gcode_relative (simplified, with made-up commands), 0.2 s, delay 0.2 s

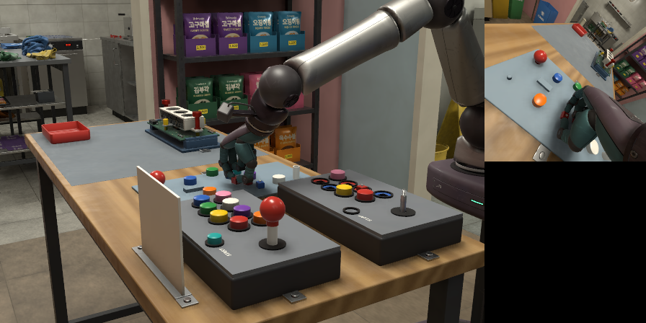R 646 -66 13, 0 0 -100, 24 -97 0, 3, tips 17 33 106, 18 59 107, 6 43 71, -10 40 63, -21 39 56. Camera 1038 922 363, -36 -89 -28, -92 38 -1

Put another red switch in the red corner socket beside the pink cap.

G91 G1 X-24.8 Y31.8 Z14.0 A-0.2 B0.0 C-1.5 S0.2
